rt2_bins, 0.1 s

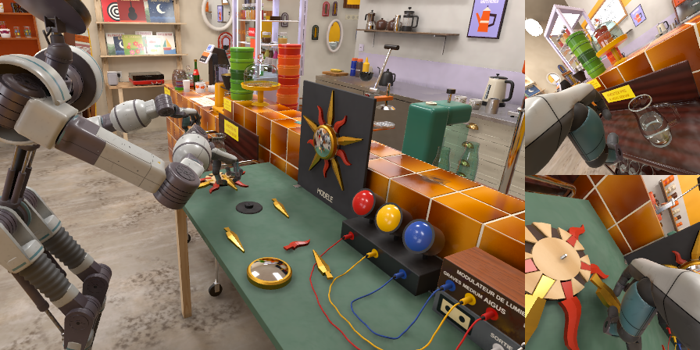R 643 240 39, 19 -38 -91, 94 33 6, 12, tips 24 35 133, 26 79 135, 9 56 79. L 475 716 147, 23 28 -93, -52 -78 -36, 18, tips 24 -31 133, 25 -85 135, 9 -54 93. Base. Camera 572 -1304 707, 12 92 -38, 99 -12 2

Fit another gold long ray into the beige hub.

0 129 130 124 128 128 128 255 128 128 128 128 128 128 128 128 128 128 128 128 128 128 128 217 128 128 128 128 128 128 128 128 128 128 128 128
